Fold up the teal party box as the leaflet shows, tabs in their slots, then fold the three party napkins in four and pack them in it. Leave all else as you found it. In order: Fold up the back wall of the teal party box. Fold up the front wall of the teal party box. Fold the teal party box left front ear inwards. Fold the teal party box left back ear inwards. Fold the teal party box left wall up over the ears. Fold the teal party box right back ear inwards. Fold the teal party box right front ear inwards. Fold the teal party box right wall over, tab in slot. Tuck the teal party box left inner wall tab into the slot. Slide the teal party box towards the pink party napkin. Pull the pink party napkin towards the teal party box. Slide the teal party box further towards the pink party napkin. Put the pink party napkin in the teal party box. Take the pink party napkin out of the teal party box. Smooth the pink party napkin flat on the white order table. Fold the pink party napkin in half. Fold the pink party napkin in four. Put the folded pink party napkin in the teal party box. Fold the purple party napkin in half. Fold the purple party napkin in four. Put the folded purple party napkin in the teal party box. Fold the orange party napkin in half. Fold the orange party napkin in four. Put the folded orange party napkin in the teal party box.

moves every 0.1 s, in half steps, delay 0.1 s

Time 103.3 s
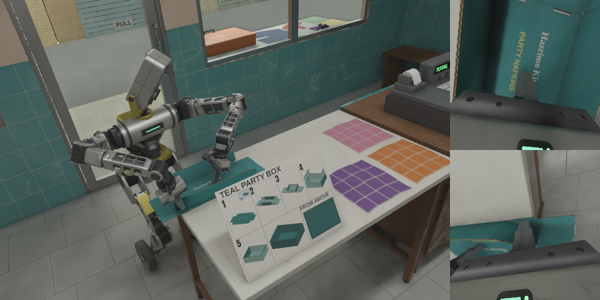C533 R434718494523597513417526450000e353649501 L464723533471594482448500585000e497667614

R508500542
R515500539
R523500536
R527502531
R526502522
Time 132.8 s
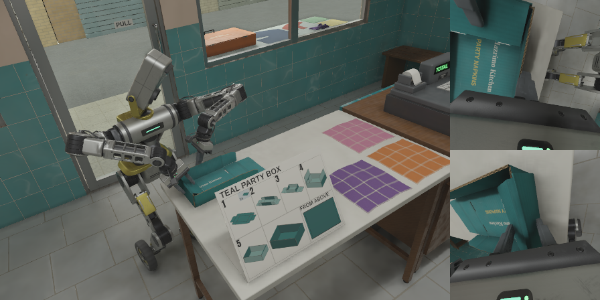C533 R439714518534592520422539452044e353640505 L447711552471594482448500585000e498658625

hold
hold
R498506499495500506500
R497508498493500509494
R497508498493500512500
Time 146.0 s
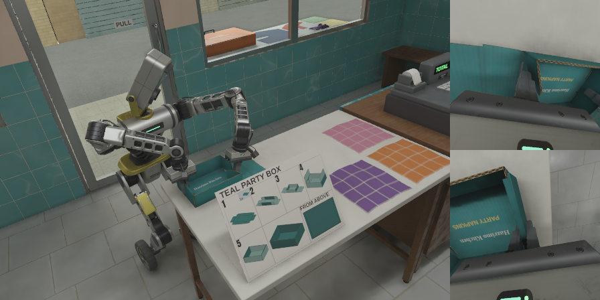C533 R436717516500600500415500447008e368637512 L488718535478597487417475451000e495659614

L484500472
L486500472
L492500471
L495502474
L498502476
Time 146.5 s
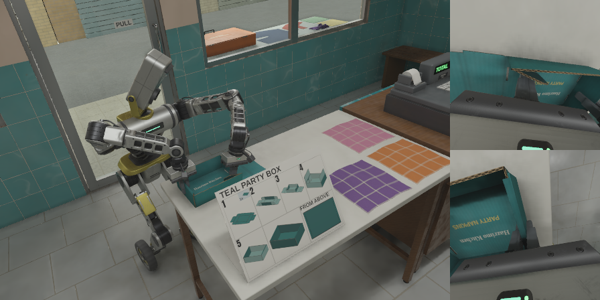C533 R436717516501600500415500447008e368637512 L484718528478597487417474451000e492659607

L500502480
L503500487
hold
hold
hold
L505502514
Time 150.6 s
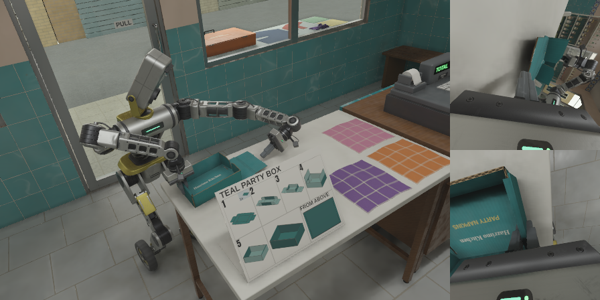C533 R435717515510599505415511448008e362638509 L520715566424547455460412476000e502683630

R498500499507500488500
R498500499507500488500 L500502500
R498500499506500492500
hold
hold
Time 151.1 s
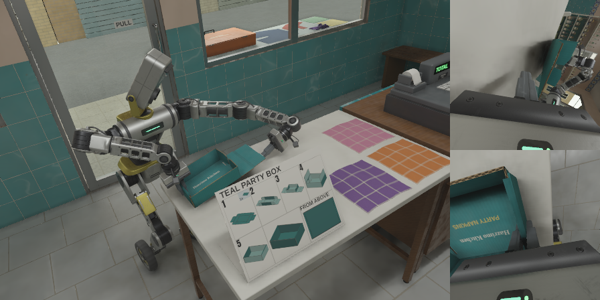C533 R434717515518598511416521449008e356640506 L520715566424547455460412476000e502683630

hold
hold
hold
R499498502
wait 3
L486500492
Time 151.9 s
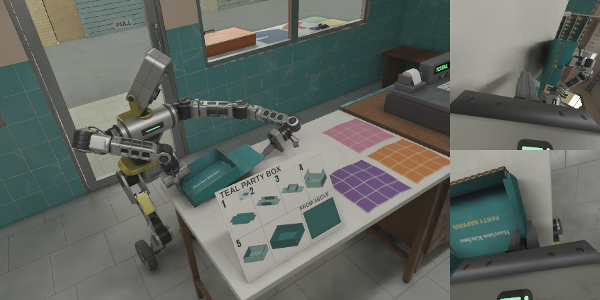C533 R434717515518598510416521449008e356640506 L520715566424547455460412476000e502683630

L472500484
L466500482
L467500480
L467502480
R500500500500500500500 L469500481
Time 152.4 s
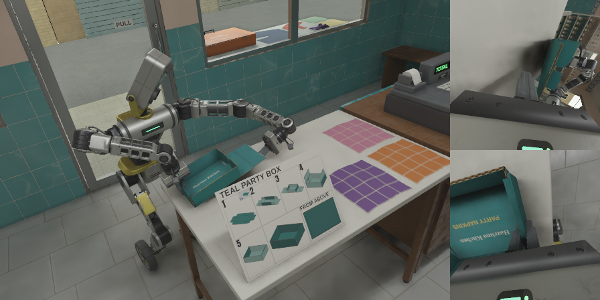C533 R434717515518598510416521449008e356640506 L512715561424547455460412476000e502684636

R502500501498500503500 L480494490
R502500501494500508500 L492488497
R503500502493500509500 L500486500
R502500501494500511500 L500484500
R502500501494500511500 L498484499
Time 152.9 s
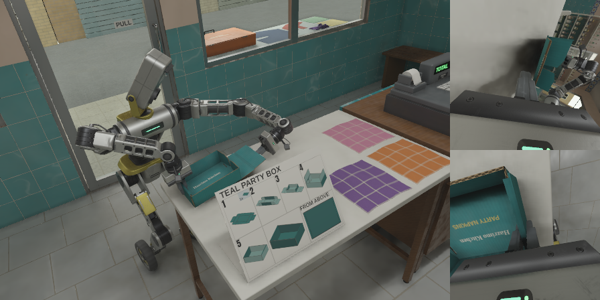C533 R435717515511599506415513448008e361638508 L509712559424547455460412476000e502683637

R502500501494500511500 L498484499
R502500501493500512500 L498484499
R502502501493500512500 L498484499
R502506501493500512500 L500484500
R500510500493500512500 L500484500
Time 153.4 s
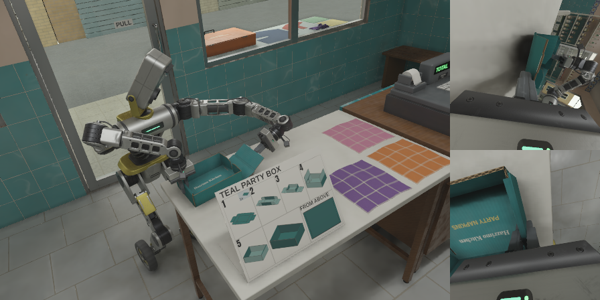C533 R436717516502600501415503448009e367637511 L509708559424547455459412476000e502682637

L500490500
L500496500
hold
hold
L491492495500500500510
R498506499498500506500 L483484492500500500520
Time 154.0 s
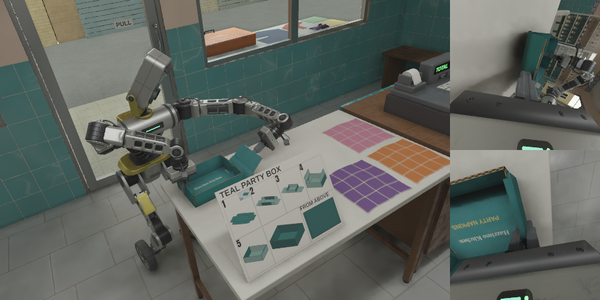C533 R436717516500600500415500448009e368637512 L509707559424547455460412476000e502681638

L480480490
L480482490500498500513
L477486487
L475492486499500502512
L477494484
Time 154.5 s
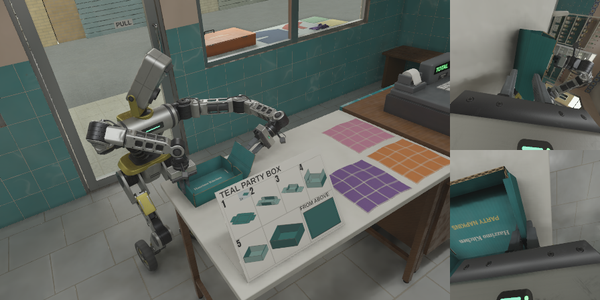C533 R436717516499600499415499448009e369637512 L503702556425547454459412475044e502680640

L477496484500500500513
L473498482
L472502484500500500512
L471506482
L472504484500502500508
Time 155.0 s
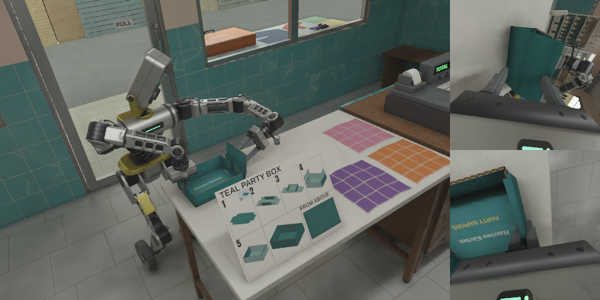C533 R436717516499600499415499448009e369637512 L496702552425547454460412476070e502681640

L472504481
L470504480500500500507
L469506481
L469506481500500500505
L469512481e502494491
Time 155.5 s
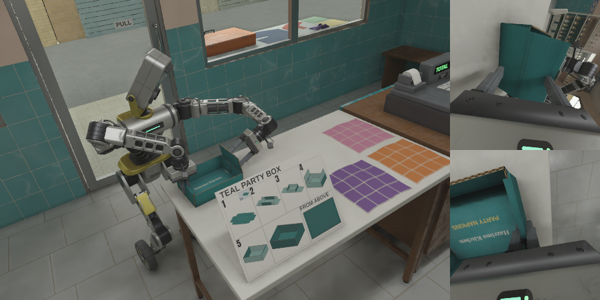C533 R436717516499600499415499448009e369637512 L488703547424547454460412476090e502682639

L469516481501500498505e501496493
L473520482504500495500
L478522486505500494500
L486516492
R499506502
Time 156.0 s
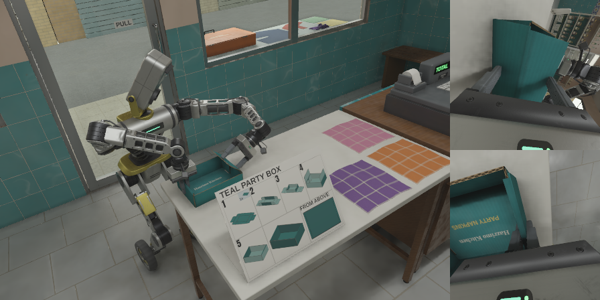C533 R436717516499600499415499448009e369637513 L481707543426550455457413474095e502681637

hold
hold
L497506498506502489493
L495512496513502480485
L495514496517500475500
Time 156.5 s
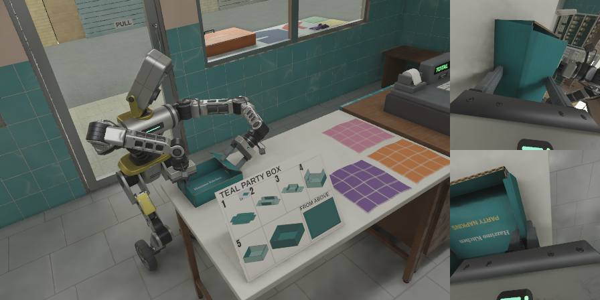C533 R436717515499600499415499448009e369637513 L481708543430558458451418470080e502679636

L494514498517500475496
L497510498512500479500
L498510499509500485496
L500508500508500486500
L498508499508500486500
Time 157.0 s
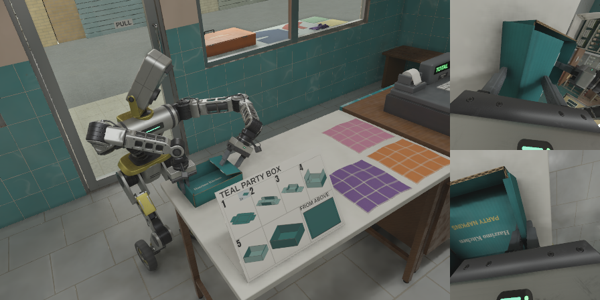C533 R436717515499600499415499448009e369637513 L480710542442573464437432462073e502675633

hold
hold
hold
L503506500506500492493
L503510500511500483500
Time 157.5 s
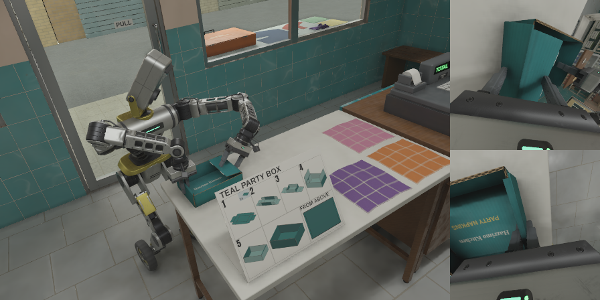C533 R436717516499600499415499448009e369637513 L480711542446578467433437460068e502673632

L500506500
L500504500504500495500
hold
hold
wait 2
L502508501506500492493e498484493
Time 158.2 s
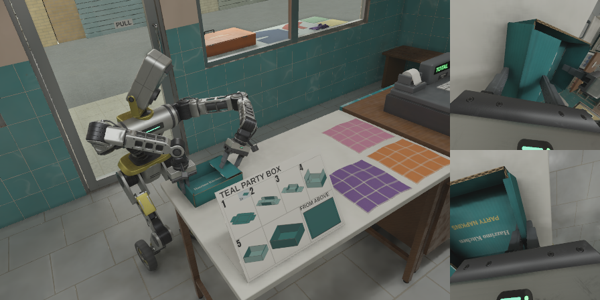C533 R436717516499600499415499448009e369637513 L480712542451582470430442457066e502672631

L502512501509500485500e497480488
L502508501507502488500
L500506500504502495497
hold
hold
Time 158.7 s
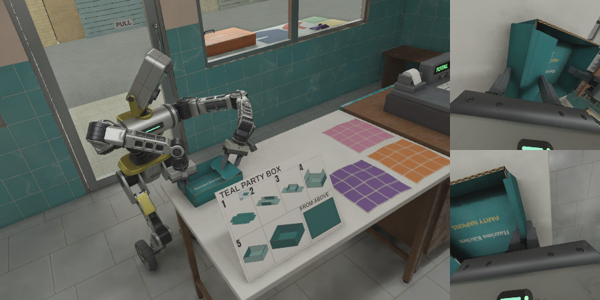C533 R436717516499600499415499448009e369637513 L481713543457587474426450455057e501669629

L500504500500500500500
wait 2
L500508500506500492493
L502512501509500485490
L500512500511500483490
L502512501508500486495
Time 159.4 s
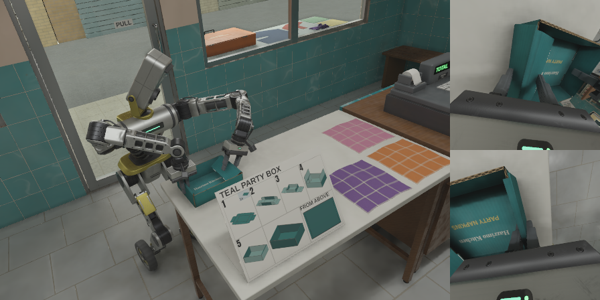C533 R436717516499600499415499448009e369637512 L482714543464591478423458453043e501667627

L498508499506502492500
hold
L500506500500500500500
hold
hold
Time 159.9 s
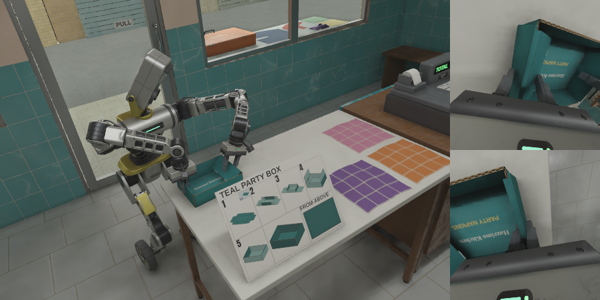C533 R436717516499600499415499448009e369637513 L482715543469593481420463452044e500666626

R500500500500500500500 L500500500
hold
hold
hold
hold
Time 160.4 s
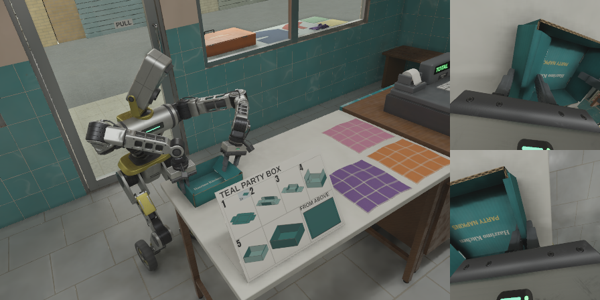C533 R436717516500600499415499448008e368637512 L482714543469593481421463452044e500666626

L502508501505500494492
L503514500508502486500
L502514501512502481492
L503514502513500480500
L503512502513500480492
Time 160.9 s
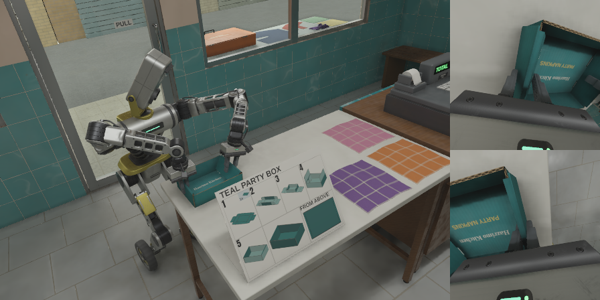C533 R436717515500600499415499448008e368637512 L483716544479597487417475450031e499664622

L506510505513500480500
L505508504511500483492
L506508505509500485500
L503506502508502486492
L505506504508502486500
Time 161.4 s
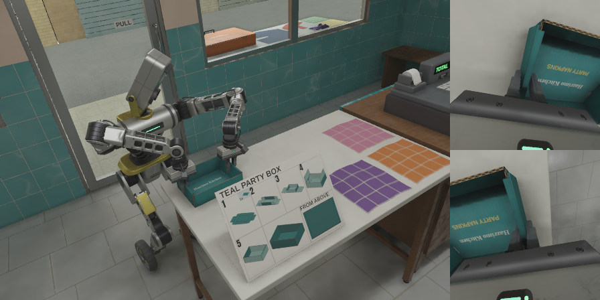C533 R436717515500600499415499448008e368637512 L484717545495600496415494448017e497660618

L505508504506500492500
hold
L505508504502500497493
hold
hold
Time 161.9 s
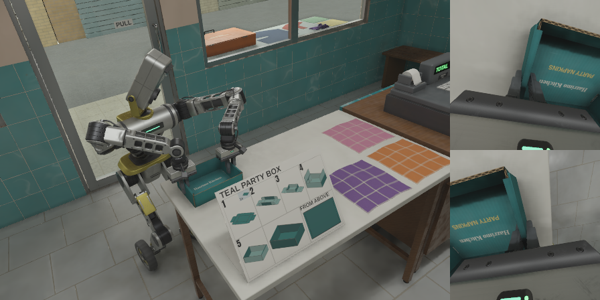C533 R436717516500600499415499448008e369637512 L484717545499600499415498448016e497660617

hold
hold
hold
hold
hold
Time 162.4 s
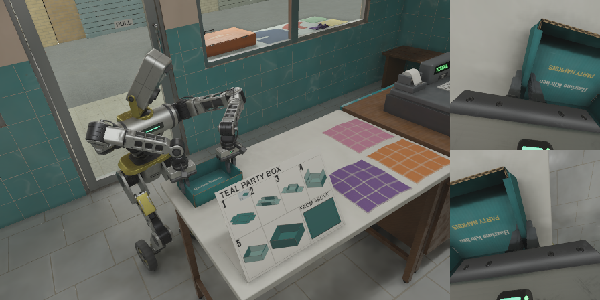C533 R436717516500600499415499448008e369637512 L485717545499600499415499448015e497660617

hold
L503506502
L503504502
L503502502
L502500501502502497492
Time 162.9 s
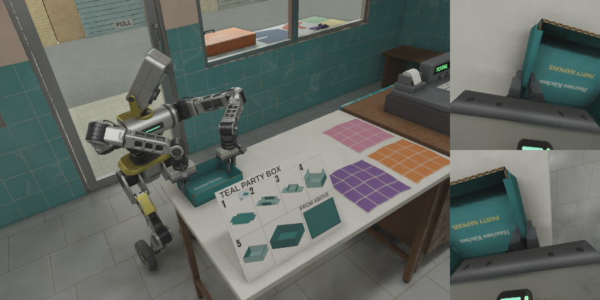C533 R436717516500600499415499448008e369637512 L485717545499600499415499448014e497660617

hold
L500500500501502498495
L498500499500500500497
hold
L498500499500502500497
L498500499500502500497
L498500499500502500497
L498500499500500500497
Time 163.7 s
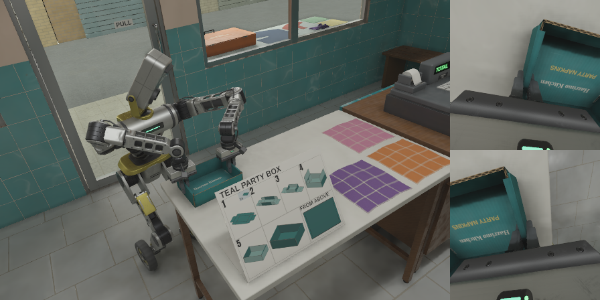C533 R436717515500600499415499448008e368637512 L485717545500600500414500448009e496660616

L498500499500500500497
L498500499500502500497
L498500499500502500497
hold
L498500499500500500497
R501498498501500498500 L498502499500500500497
R500496500502500497500 L498504499
R500496500 L497508500500502500497
L499510502500502500497e499494502
L499512502e500498500
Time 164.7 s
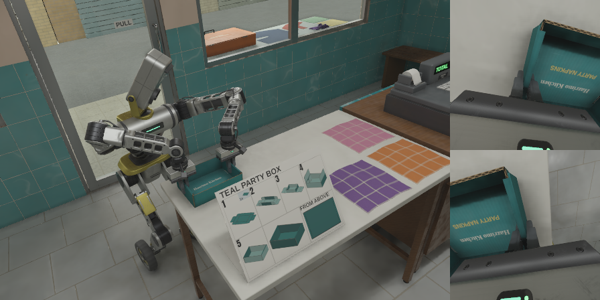C533 R435717515500600500415500448009e368637512 L485717545500600500414500448009e496659616

L500514500e502506501
L500516500e501506498
hold
hold
hold
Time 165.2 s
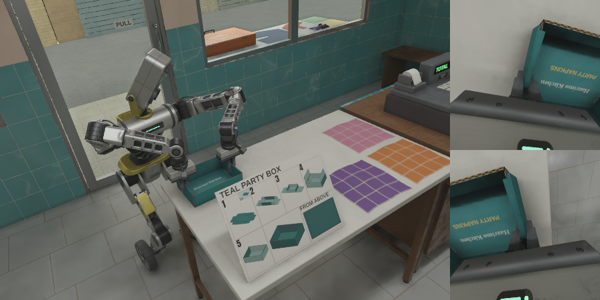C533 R435717515500600500415500448009e368637512 L485717545500600500415500448009e496659616

L499516502500500500497
R503498500 L499516502500500500497
R503496500
hold
L499516502500502500497
L499516502500502500497
hold
R503498500502500497510
R503498500502500497507
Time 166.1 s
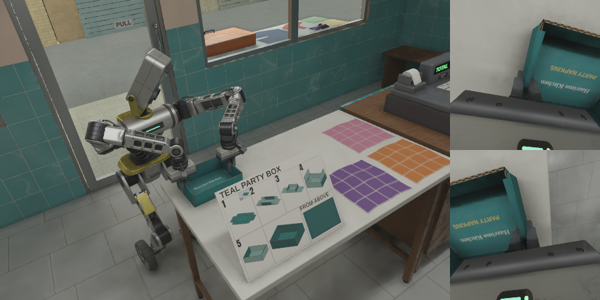C533 R436716516500600500415500448019e368637512 L485717545500600499414500448009e496659616

R500500497501500498512
hold
R498502499
hold
R500500500
R500484500
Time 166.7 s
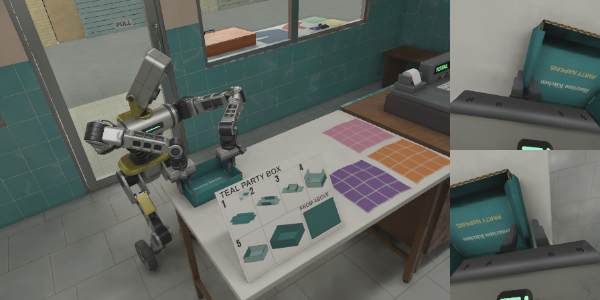C533 R436716515502600500415501448031e367637512 L485717545500600499414500448009e496659616

R500466500
R500458497
R500458497
R500458500
R502460501
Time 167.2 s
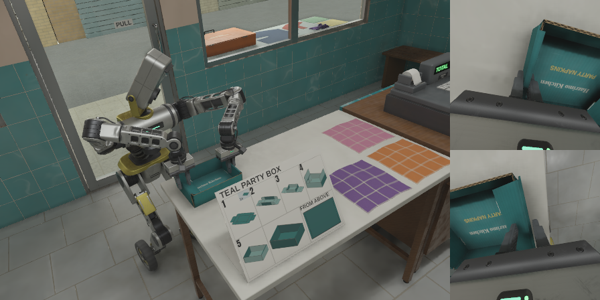C533 R436707515501600500414501448031e365633513 L485717545500600499414500448009e496659616

R503474500
hold
hold
hold
hold
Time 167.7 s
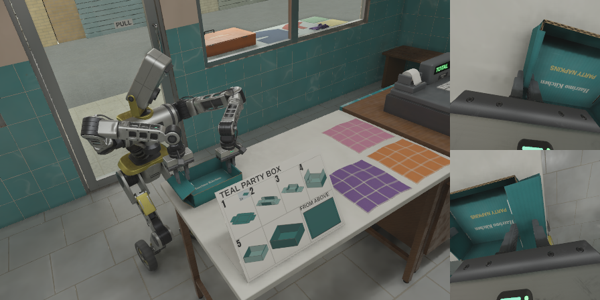C533 R436702515501600500415501448031e365632514 L485717545500600499414500448009e496659616

hold
R500504500
hold
hold
hold
L502516501502500501505
L502518501
hold
R503502500 L502520501
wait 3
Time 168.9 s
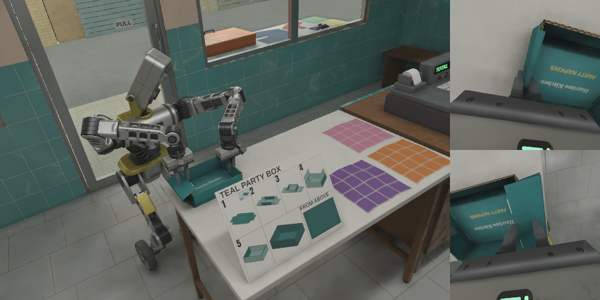C533 R436702516501600500415501448031e365632514 L485717545500600499414500448009e496659616

hold
L502522501
L502524501
L502524501502500501505
hold
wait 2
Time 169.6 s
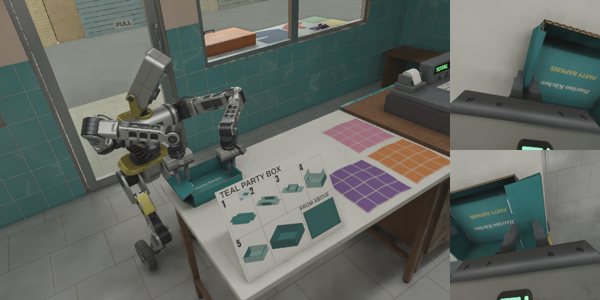C533 R436703516501600500415501448031e365632514 L485718545500600499414500448009e496659616

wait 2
L500516503
L500512503
L500508503
L500504503
hold
L499504502502500501510
L500504500502500501503
L502502501500500500496
L502500501500500500496
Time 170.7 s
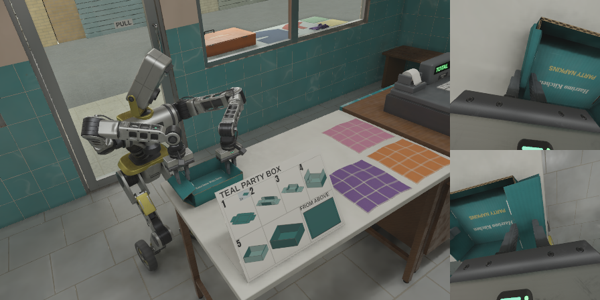C533 R436702515501600500415501448031e365632514 L485718545500600500414500448013e496660616

hold
L500500500500500500505
hold
hold
hold
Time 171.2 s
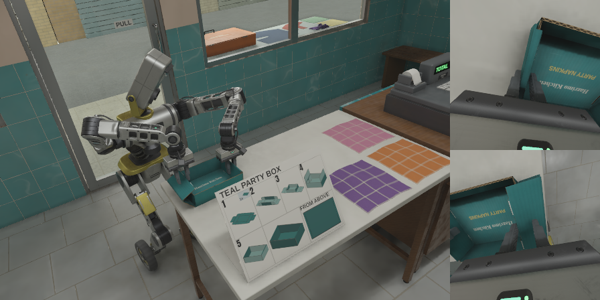C533 R436703515501600500415501448031e365632514 L485718545500600500414500448019e497660616

hold
L500500500501500498496
hold
L500500500500500500496
hold
L500500500500500500497
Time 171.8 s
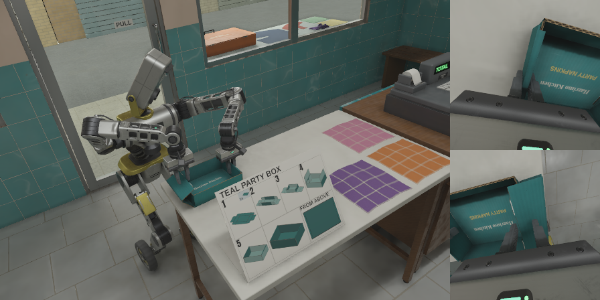C533 R436703515501600500415501448031e365632514 L485718545500600500414500448012e496659616

hold
L500500500500500500497
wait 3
L498498499
hold
hold
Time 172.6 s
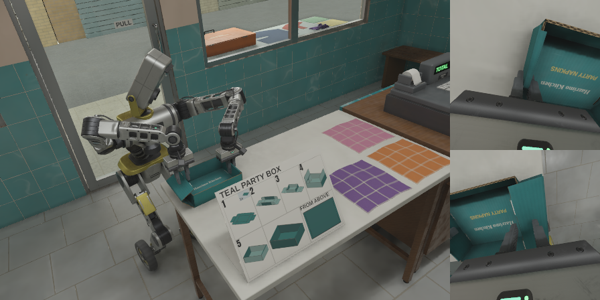C533 R436703515501600500415501448031e365632514 L485718545500600500414500448009e496659616

hold
L500500500491500493500
L501502498481500485500
L503504500477500484500
L503508500477500484500
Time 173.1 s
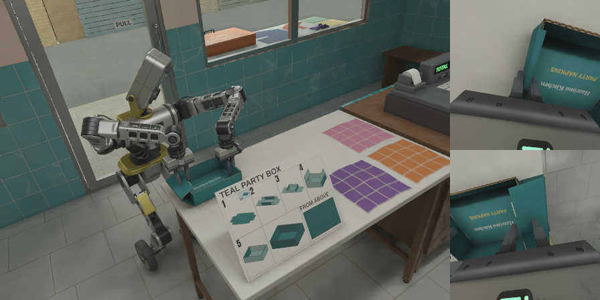C533 R436703516501600500415501448031e365632514 L485717545507599489414500448009e498659621

L503508500476500482500
L503508500476500482500
L503506500476500482500e504498528
L503506500476500482500
L501504498477500480500
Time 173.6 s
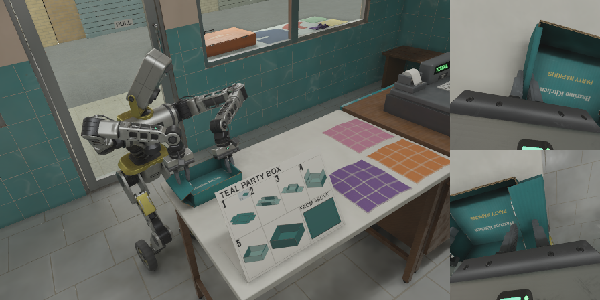C533 R436703515501600500415501448031e365633514 L485718544521592468415501447009e499659629

L501504498477500480500
L503506500477500480508
L503506500479500481500
L502506501487500487500
hold
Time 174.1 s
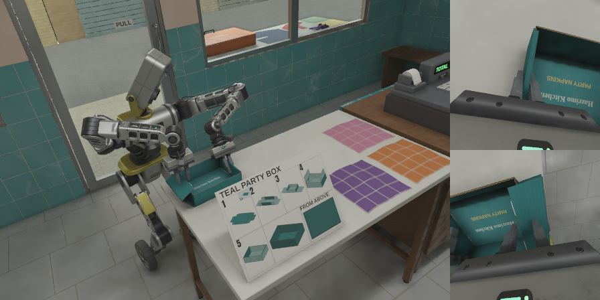C533 R436703516501600500415501448031e365633514 L485717544532581451415502447010e500662634

hold
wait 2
L502510501
L502516501
L502520501
L500520503
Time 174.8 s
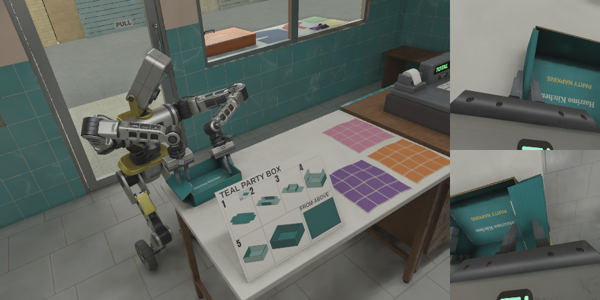C533 R436703516501600500415501448031e365633514 L486718544533580450415502447010e501662634

L500518503
hold
L502510501
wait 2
L502512501
L502514501
L502518501
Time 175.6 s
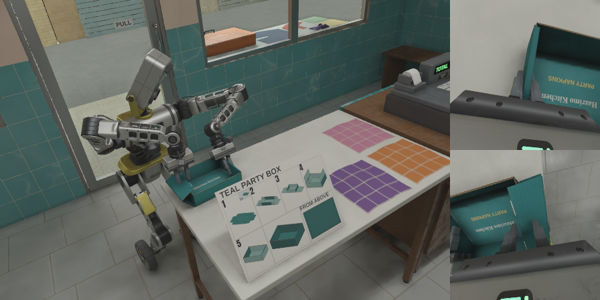C533 R436703516501600500415501448031e365633514 L485719544533580450415502447010e501663634

L502518501
L502518501
hold
hold
hold
